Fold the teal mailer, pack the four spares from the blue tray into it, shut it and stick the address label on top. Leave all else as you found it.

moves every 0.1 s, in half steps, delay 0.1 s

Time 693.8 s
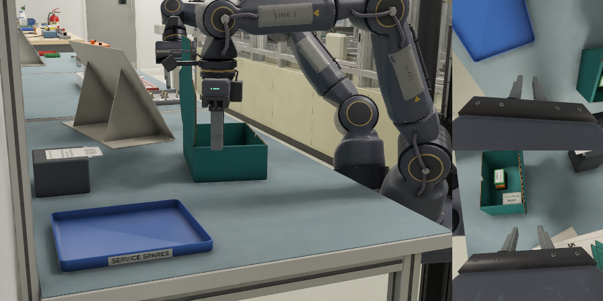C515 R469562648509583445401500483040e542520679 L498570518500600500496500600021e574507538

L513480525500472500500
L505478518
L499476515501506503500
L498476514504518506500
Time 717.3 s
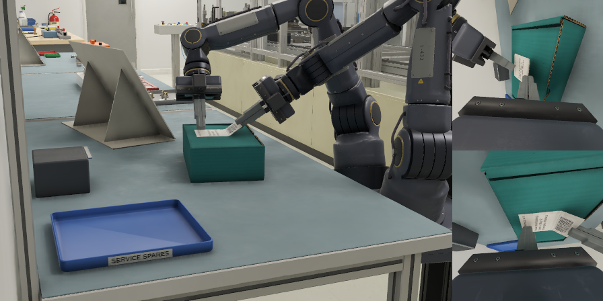C515 R486581598508582443599500514000e555508637 L508578602419557489557582508000e611501574

R503510499
R503510499
hold
L508498501
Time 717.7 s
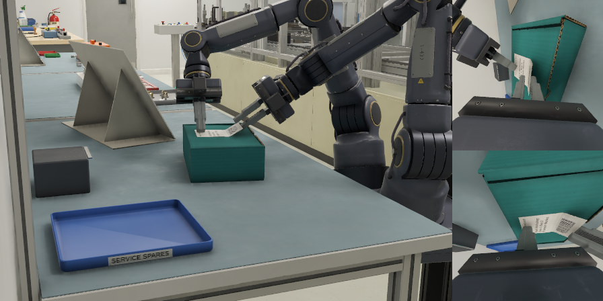C515 R486581598508581442599500514000e555508637 L508578601419557489557582508016e610501574

L522496503
L541494505
L562496503
L574506499
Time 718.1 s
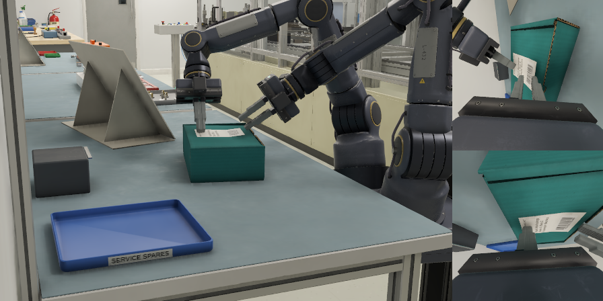C515 R486581598508581442599500514000e555508637 L514577602419557489557582508016e615500569

L555534493e533504502
L527560488
L503564490
R504510499 L492550493
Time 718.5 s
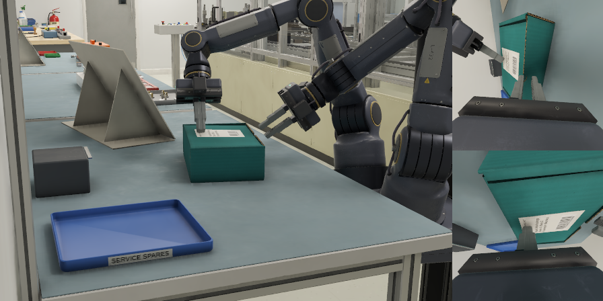C515 R486581598508581442599500514000e555508637 L524586601419557489557582508016e620502576

R516512501 L493526496
R530512504
R543514504
R553514505
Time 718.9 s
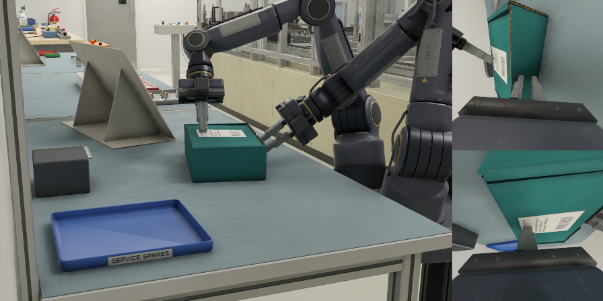C515 R489581598506581442599502513000e559506639 L522591600419557489557582508016e620503580

R559514505
R561514505
R561514505
R559514505e535488516 L496500499
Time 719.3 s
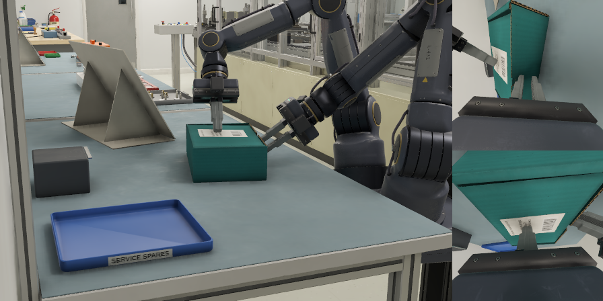C515 R499582600506581442599502513000e567502645 L523591600419557489557582508015e620503580

R558514504
R556514503
R539514502
hold
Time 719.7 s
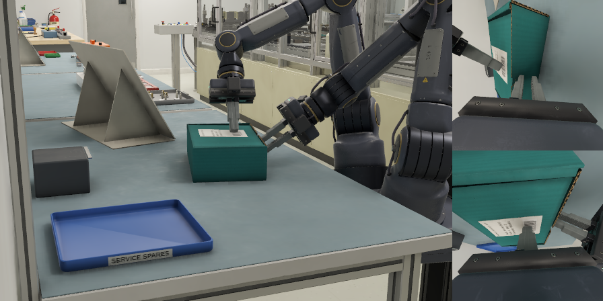C515 R508582601506581442599502513000e574500650 L523591600419557489557582508016e620503580

hold
hold
R508490502 L514476483501500492500
R501466509 L530454466502500482500
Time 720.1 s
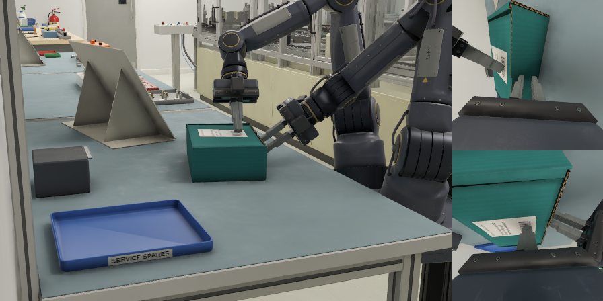C515 R509581602507582443599501513000e574500650 L524589599420559489559581508016e619502574

R490444518 L534446440506500470500e477478320
R486434529500500500540 L532448422506498462500
R483442545500500500540 L524456407506500456500
R481452565500500500540 L515462389505500451500
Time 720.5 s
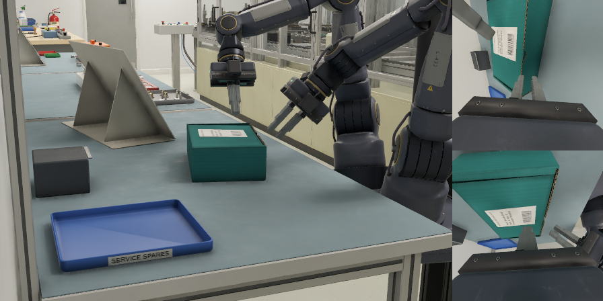C515 R506569608507582443599500513002e576500655 L530578583439579492578562511016e613501533

R479460577501500498540 L503468381506500449500
R478464586500500500540 L494468378505500447540
R480468580500500500540e487504508 L483472383505500451540
R482470574500500500540 L476476393505500459540
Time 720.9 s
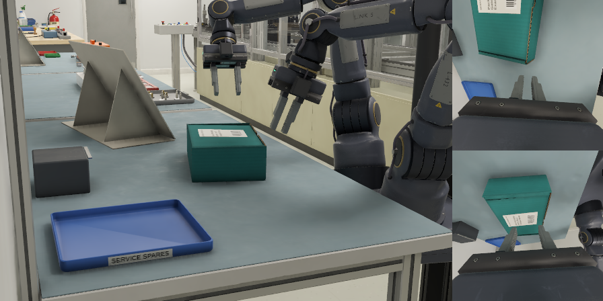C515 R501561625508582443599500513060e574500659 L528572557473596497595527513016e612505521

R484472568500500500540 L471478402504500470540e481458630
R486476561500500500536 L470480417501500485540e471472602
R491482546 L476484438499500497540
R498490520 L490494465497500501540
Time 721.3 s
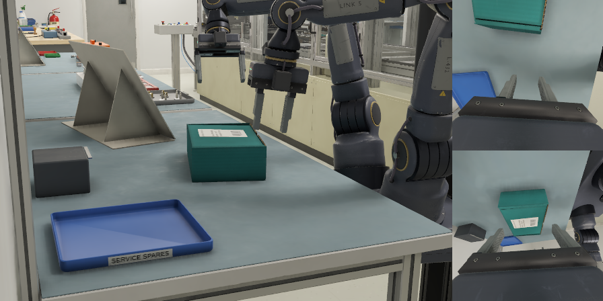C515 R497555638508582443599500513110e570501660 L522568538487599499598513513056e607500540

L501498492497500501540
L502500501500500500540
L502500501500500500533
hold
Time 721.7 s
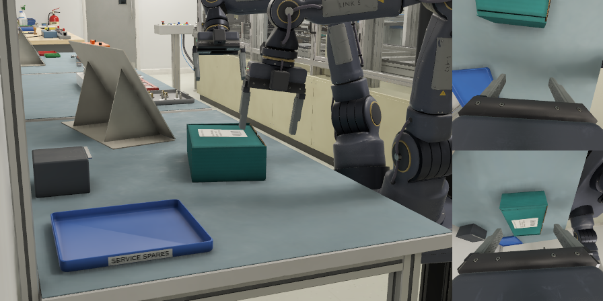C515 R497555639508582443599500513110e570501660 L521568537487599498598514513106e607500540

hold
hold
hold
hold
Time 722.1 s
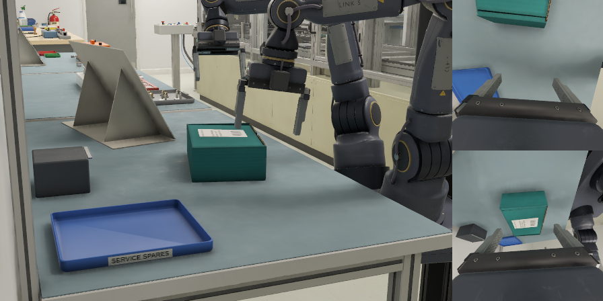C515 R497555639508582443599500513110e570501660 L521568537486599498598514513110e607500540

hold
hold
hold
hold
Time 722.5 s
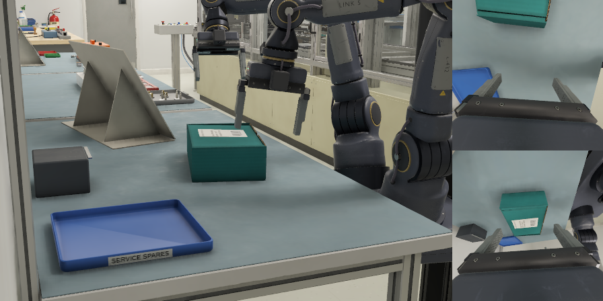C515 R497555639508582443599500513110e570501660 L521568537486599498598514513110e607500540

done
